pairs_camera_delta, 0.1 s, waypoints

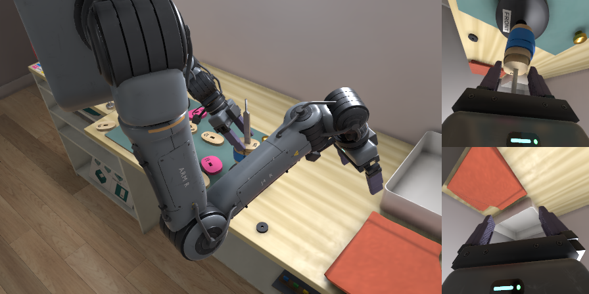R 316 58 908, 39 61 69, -37 -59 72, 94. L 70 -21 1212, 61 73 30, 42 -62 66, 57. Base. Camera 948, -7 -75 -65

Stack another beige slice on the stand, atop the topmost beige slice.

R: position x=+0 y=+0 z=+1 | L: position x=-51 y=-25 z=+15 rotation rx=+0.1 ry=-0.1 rz=+0.1 grip=+1 | base forward=+0 left=+0 turn_left=+0.0
